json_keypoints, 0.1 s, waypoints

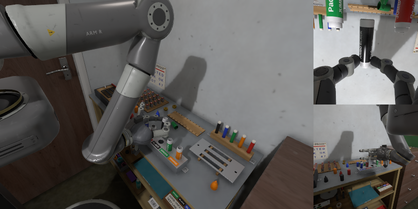R 509 -80 162, 99 1 -17, -2 100 -1, 18, tips 0 -23 175, 30 125 156, 0 18 177, -30 126 156. Base. Camera 145 -430 584, 57 61 -55, 74 -67 2
{"arm": {"points": [390.4, -81.5, 181.7, 509.0, -98.9, 161.9, 508.4, -61.0, 161.4], "thumb": [0.0, -22.9, 175.0], "index": [30.3, 125.3, 156.5], "middle": [0.0, 18.3, 177.0], "ring": [-30.3, 125.9, 155.8]}, "base": [0.0, 0.0, 0.000]}

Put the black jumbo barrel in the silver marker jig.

{"arm": {"points": [377.7, -83.0, 154.7, 497.7, -91.1, 145.8, 496.9, -67.3, 145.6], "thumb": [0.0, -5.9, 168.3], "index": [30.3, 126.7, 155.8], "middle": [0.0, -7.6, 164.8], "ring": [-30.3, 126.2, 155.8]}, "base": [0.4, 0.0, 0.000]}
